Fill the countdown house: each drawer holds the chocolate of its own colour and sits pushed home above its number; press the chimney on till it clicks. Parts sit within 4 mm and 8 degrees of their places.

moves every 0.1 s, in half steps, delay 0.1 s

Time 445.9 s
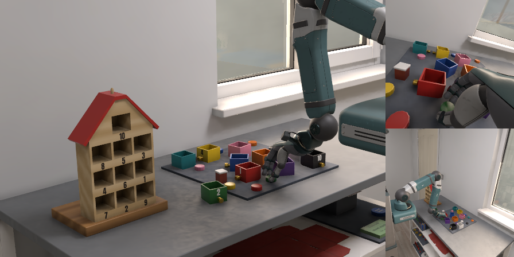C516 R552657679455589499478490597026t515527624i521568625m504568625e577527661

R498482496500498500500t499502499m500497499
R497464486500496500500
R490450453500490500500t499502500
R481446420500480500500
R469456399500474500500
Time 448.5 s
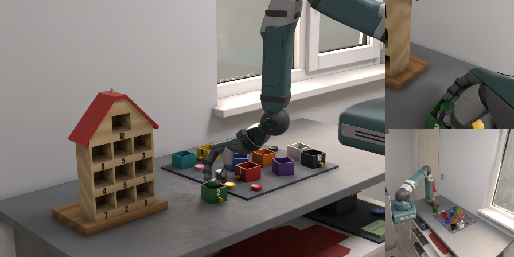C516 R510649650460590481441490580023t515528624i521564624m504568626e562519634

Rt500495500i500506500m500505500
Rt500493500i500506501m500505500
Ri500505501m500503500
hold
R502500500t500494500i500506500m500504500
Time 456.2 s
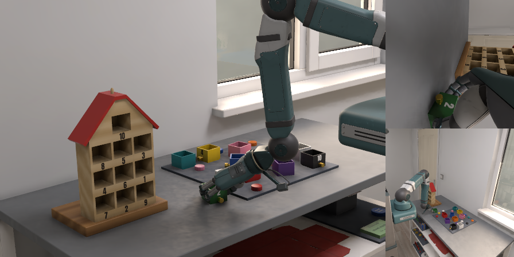C516 R513658645468568566410500456047t515514624i521576625m504576625e552531626

hold
R496486496500498500500m500494499
R489474487500496500500
R471466469500490500500
R449462449500486500500
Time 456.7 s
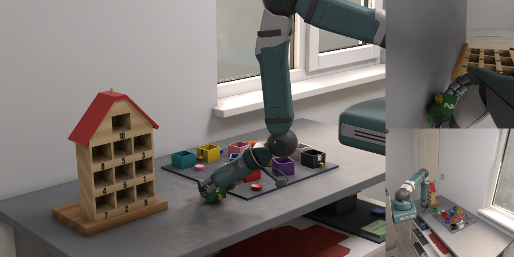C516 R511654643466568566411500454047t516513624i522575625m504575625e553528625

R432466431500482500500
R421472418500478500500
R416478414500478500500
R416484410500480502500
R414492409500480502500
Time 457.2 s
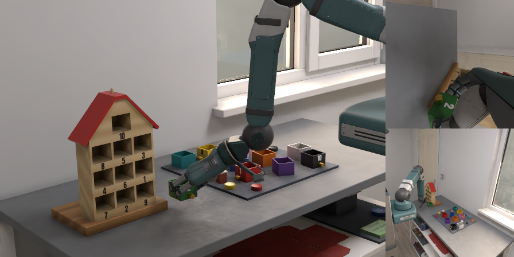C516 R488646621454567558422500437047t516513624i522575625m504575625e553522609

R416498410500482500500
R419502422500484500500
R427502441500488502500
R449502469
R471500491498500500500
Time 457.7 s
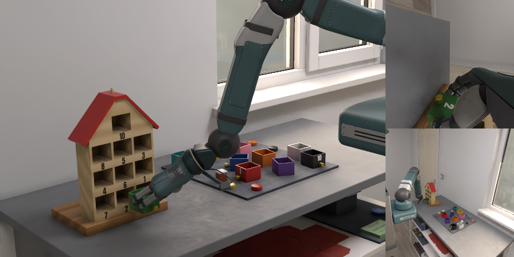C516 R469646604447567552430500428047t516513624i522575625m504575625e550526600

R488500499
hold
hold
hold
R500500502
R496498504500500502500
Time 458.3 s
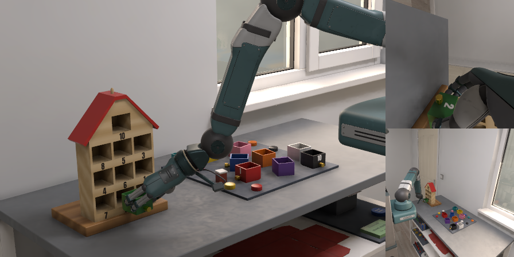C516 R467646604447567552430500429047t516513624i522575625m504575625e549528600

R493496505498502502500
R491496507
R491498507498502502500
R493500507
R493500509500502500500
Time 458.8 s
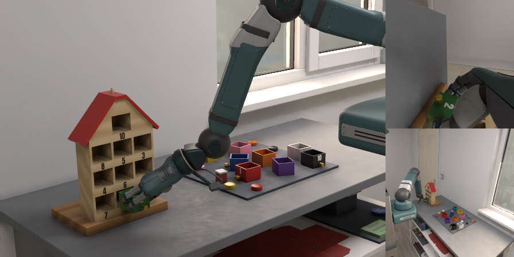C516 R464646605447567552429498430047t516513624i522575625m504575625e549529600

R493500509
R493500509
R493500509
R493500507500500502500
R491500507500500502500
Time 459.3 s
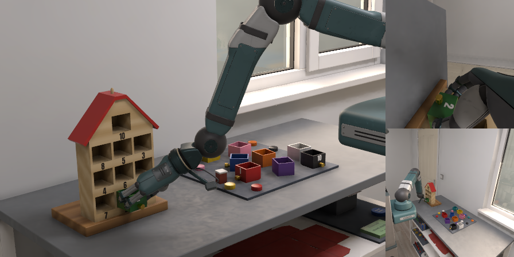C516 R462646608448567553428498431047t516513624i522575625m504575625e549530602

R491500509500502500500
R493498509
R493498507
R493500509
R493500509502500500500
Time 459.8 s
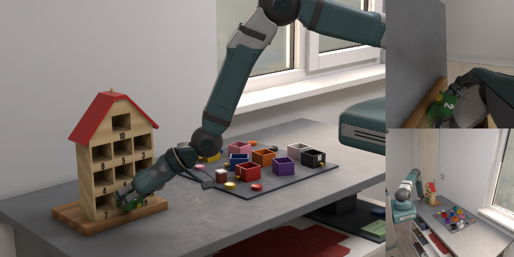C516 R460646610448567554427498432047t516513624i522575625m504575625e548531603

R491500509
R491500509500502502500
R495500508
hold
hold
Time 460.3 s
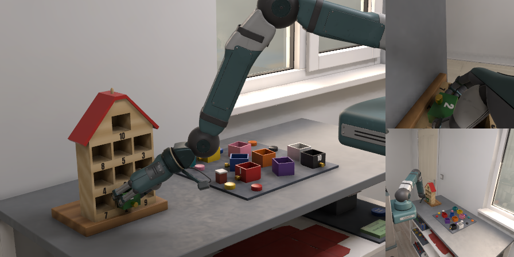C516 R458646612448566554426498432047t516513624i522575625m504575625e548532604

hold
Rt500507500i500496500m500497500
Rt500499500i500499500m500499500
Rt500498500i500502500m500502500
Rt500496500i500504500m500504500
Rt500496500i500507500m500508500
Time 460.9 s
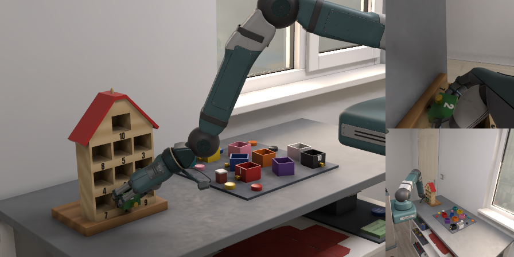C516 R458646612448566554426498432051t516511624i522577625m504577626e548532604

Rt500497500
Rt500501500m500503500
hold
R505500494500498500500
R516500483i499500500
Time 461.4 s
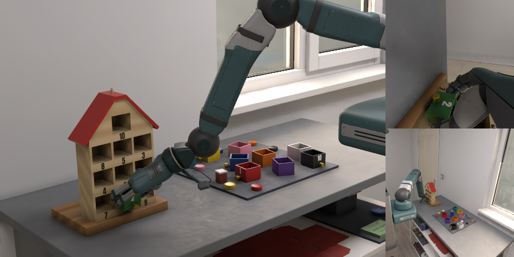C516 R458646612448566554426498432059t516509624i522583625m504583626e548532604

R527500474496498500500
R535500471490502499500
R536502481480510500500
R530506497470520501500
R515506511470522499500
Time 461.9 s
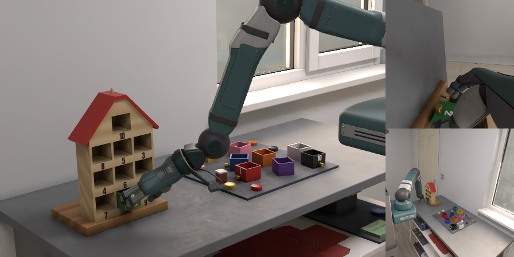C516 R465647606449570550425493434058t516510624i521583625m504583626e549529601

R500504518482516500500
R492502517492508501500
R491500515498504500500
R486500517500504500500
R482500522500504500500
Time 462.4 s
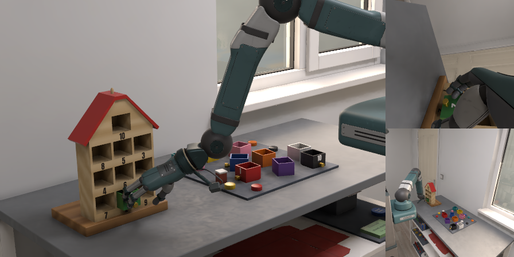C516 R466648610455577544418483446058t516510624i521583625m504583626e549530604

R482500522500504500500
R486500519
R491500511500502500500
hold
Rm500501500
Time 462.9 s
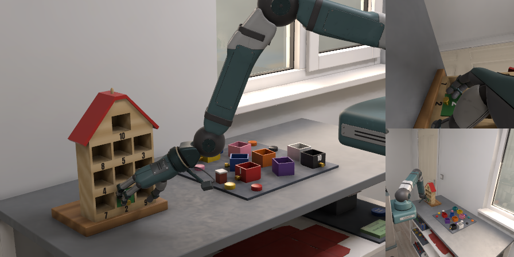C516 R462648614456578545416483448058t516510624i521583625m504582625e548531606

hold
hold
R517498494504496498500t499512500i500488500m500488500
R537496487511492493500
R562490506524484482500t500512500i500488500m500487500
R581484532537478473500t500510500m500494500
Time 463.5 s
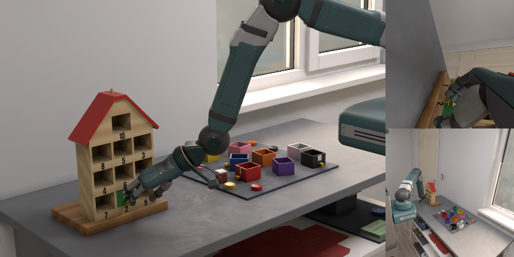C516 R470647614458576550419493442035t515521624i521571626m504571626e550526605

R587480554543472466500t500509500i500494500m500494500
R586480570546470462500t500503500i500494500m500495500
R585480578544468460500i500498500m500499500
R585482582540466458500t500504499i500496499m500498499
R586484587534464457500t500501500i500499500m500499500
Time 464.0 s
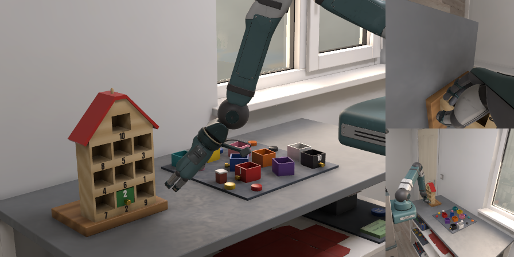C516 R493641632464565567445543428022t515528624i521565625m504565625e560511612

R588488591530464457500t500504499i500496499m500497499
R588490593526462456500t501508498i500494499m500496499
R587494595520462456500t500500501i500501500m500501500
R589498595514462457500t500498501m500502501
R591500597508462457500m500502501
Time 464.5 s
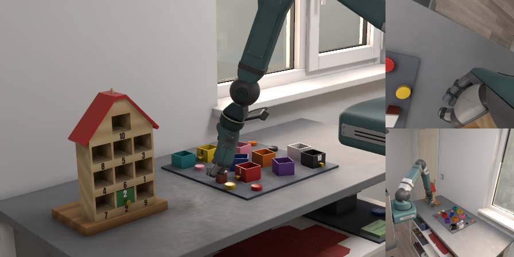C516 R516639655464564568495571430017t515531624i521563625m504564625e569504624

R591504599502462458500
R587506597496462461500
R580510584491468469500
R566512569488474477500
R542516546491484485500
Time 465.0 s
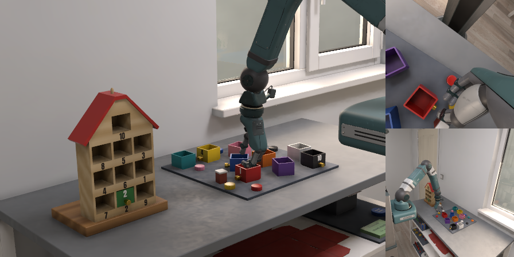C516 R538642676466577553539563433019t515530625i521564625m504564625e576506640

R520516524495492493500
R507510509
hold
hold
R511498489
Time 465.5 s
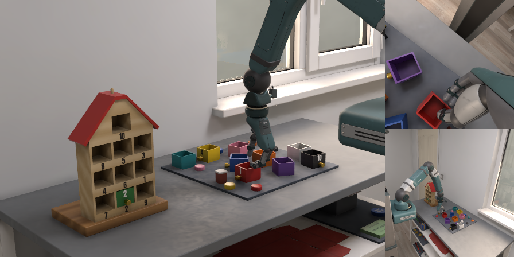C516 R540644679467579551544561434019t515530625i521564625m504564625e576508643

R520494480
R520492480500500500500
R513494485
R495506506498500498500
R482522522498502498500
